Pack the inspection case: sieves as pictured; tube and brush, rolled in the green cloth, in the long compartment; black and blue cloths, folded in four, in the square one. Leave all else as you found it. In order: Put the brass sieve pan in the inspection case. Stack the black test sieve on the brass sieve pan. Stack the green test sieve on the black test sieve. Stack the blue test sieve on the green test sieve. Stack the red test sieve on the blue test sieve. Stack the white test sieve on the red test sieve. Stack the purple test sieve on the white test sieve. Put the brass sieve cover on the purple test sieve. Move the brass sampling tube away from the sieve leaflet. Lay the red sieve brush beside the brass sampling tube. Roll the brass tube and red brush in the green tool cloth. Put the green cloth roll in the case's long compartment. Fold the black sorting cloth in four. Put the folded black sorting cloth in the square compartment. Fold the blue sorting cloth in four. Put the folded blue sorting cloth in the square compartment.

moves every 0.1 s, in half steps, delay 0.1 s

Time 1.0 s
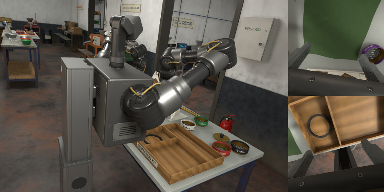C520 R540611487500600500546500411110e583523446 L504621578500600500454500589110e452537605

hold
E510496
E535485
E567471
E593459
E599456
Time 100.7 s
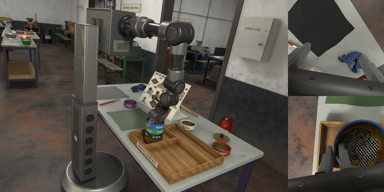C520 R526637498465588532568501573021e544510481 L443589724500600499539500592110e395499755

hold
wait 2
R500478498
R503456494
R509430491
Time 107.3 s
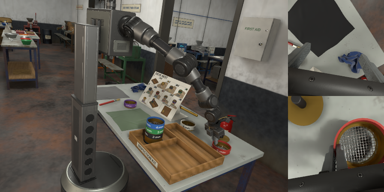C520 R630659509533593517545500411004e563547510 L443589724500600499539500592110e395499755

R484404496500498500500
R474408497500492500500
R460424497500480500500
R448438497500468500500
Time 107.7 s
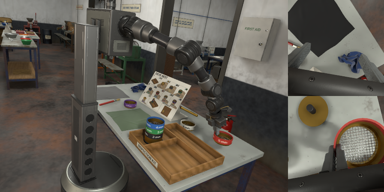C520 R627642508533593517547500412004e561530498 L443589724500600499539500592110e395499755

R436452496502462502500
R432458495502462502500
R426460494500460500500
R426460494500460500500
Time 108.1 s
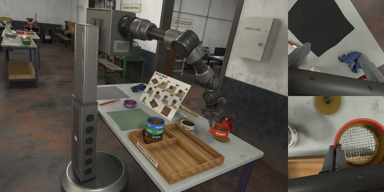C520 R614630507527593525568500427004e551517486 L443589724500600499539500592110e395499755

R426460494500460500500
R426462494502460500500
R426462494500462500500e456466470
R426462492500462500500e452466469
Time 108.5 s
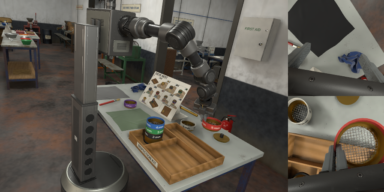C520 R601624507521593531583500445004e544511481 L443589724500600499539500592110e395499755

R426462494500460500500
R422466492500460500500
R420468494500460500500
R418472493500462502500
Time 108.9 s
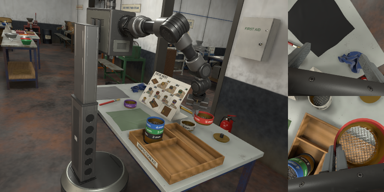C520 R585616505511593535596500471004e534503475 L443589724500600500539500592110e395499755

R414476495502462502500
R412480494502462500500
R408484494500460500500
R406488494500460500500
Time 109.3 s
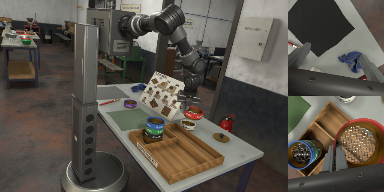C520 R568612504501593537600500497004e527495473 L443589724500600499539500592110e395499755

R404490495500462500500e471472494
R400492495500462500500
R402494495500462500500
R400496493500460502500
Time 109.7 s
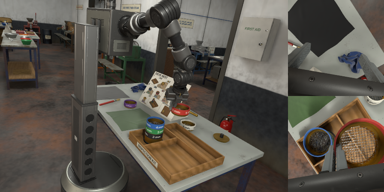C520 R549610503491593536597500524004e522490472 L443589724500600499539500592110e395499755

R400496493500462500500
R404498493500462500500
R422510494502472500500
R442524494502480500500
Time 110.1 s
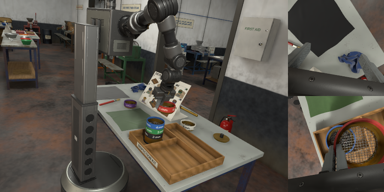C520 R530610502482593532588500548004e520486473 L443589724500600499539500592110e395499755

R467536494
R485534494
R496522497
R498508498498500500500
